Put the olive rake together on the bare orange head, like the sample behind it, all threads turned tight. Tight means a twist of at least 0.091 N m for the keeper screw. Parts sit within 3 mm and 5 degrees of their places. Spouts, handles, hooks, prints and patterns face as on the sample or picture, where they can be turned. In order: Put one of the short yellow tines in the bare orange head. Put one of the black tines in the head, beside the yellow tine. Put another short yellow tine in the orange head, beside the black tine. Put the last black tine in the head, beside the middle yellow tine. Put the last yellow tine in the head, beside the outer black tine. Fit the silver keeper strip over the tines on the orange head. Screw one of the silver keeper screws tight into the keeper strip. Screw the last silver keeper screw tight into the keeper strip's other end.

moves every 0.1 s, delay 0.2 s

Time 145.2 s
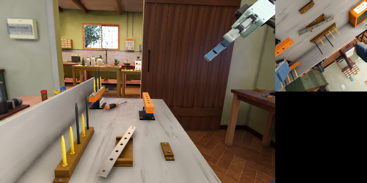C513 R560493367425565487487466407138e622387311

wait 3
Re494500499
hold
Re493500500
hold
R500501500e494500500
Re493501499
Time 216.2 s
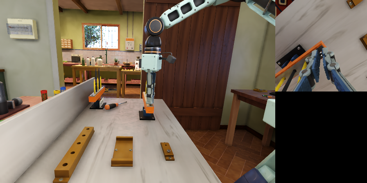C513 R515543398501600500465500406009e593431397

R500502500
hold
hold
hold
R500501499500503500500
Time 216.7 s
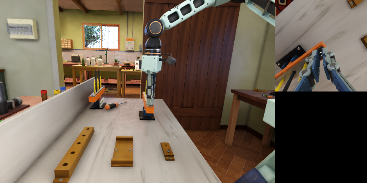C513 R516544398501600500465500406009e593432397

R500501499500523500500e498497496
R500501499500544500500
R500501500500553500500
R500501500500555500500
R500501500500555500500
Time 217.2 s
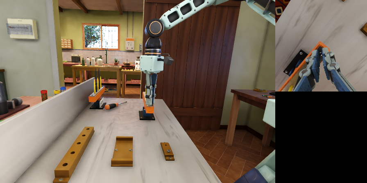C513 R516544398501600500436500423009e592430395

R500501500500556500500
R500501500500556500500
R500501500500555500500
R500501500500555500500
R500501500500555500500
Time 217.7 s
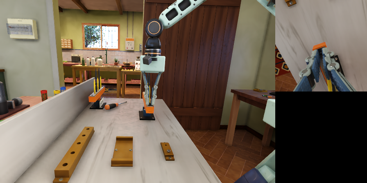C513 R516544398501600499401501517009e587424385

R500501500500555500500e493496489
R500501500500555500500
R500501500500556500500
R500501500500556500500
R500501500499556500500
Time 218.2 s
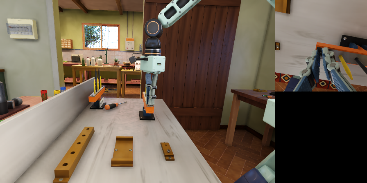C513 R516544398501600500464501593009e583421377

R500501500499555500500
R500501500500555500500
R500501500500555500500
R500501500500556500500
R500501500500556500500
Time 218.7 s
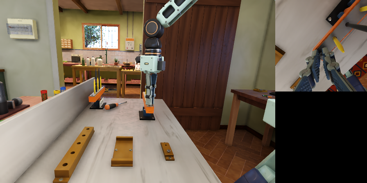C513 R516544398501600500563500578009e579419369

R500501500499555500500
R500501500499555500500e494501491
R500501500500556500500
R500501500500555500500
R500501500500556499500
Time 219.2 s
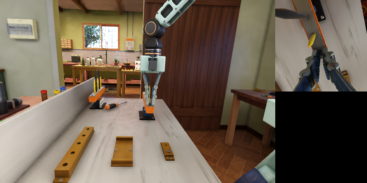C513 R516544398501600499599499485009e575419363

R500501500500555499500
R500501500500555500500
R500501500500556500500
R500501500499556499500
R500501500499552499500e492503491
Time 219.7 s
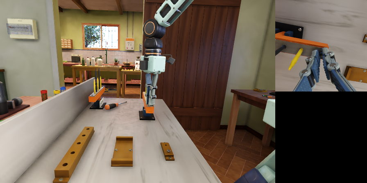C513 R516544398501600500537500407009e571420355

R500501500500532500500
R500501500500511500500
hold
R500501500500500500500
hold
